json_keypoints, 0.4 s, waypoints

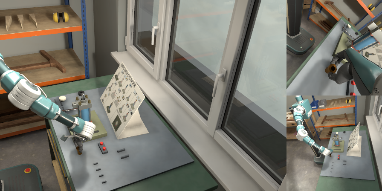R 417 -397 833, -1 0 -100, -3 100 0, 24, tips 15 26 124, 24 65 125, 7 65 125, -10 40 61, -21 40 55. Base. Camera 210 -1514 1920, 37 74 -56, 91 -41 6
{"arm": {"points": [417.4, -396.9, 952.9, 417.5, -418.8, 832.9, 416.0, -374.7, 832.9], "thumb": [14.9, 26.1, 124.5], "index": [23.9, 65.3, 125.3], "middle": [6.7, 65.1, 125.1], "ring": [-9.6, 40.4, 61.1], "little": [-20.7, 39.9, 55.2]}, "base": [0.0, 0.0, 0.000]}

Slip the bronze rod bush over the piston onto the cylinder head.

{"arm": {"points": [417.2, -396.7, 964.8, 417.1, -411.1, 844.7, 416.1, -382.0, 844.8], "thumb": [15.9, 38.1, 121.4], "index": [23.1, 60.2, 123.9], "middle": [6.5, 60.1, 123.4], "ring": [-9.5, 41.3, 56.5], "little": [-21.0, 40.7, 52.0]}, "base": [0.0, -0.1, 0.001]}
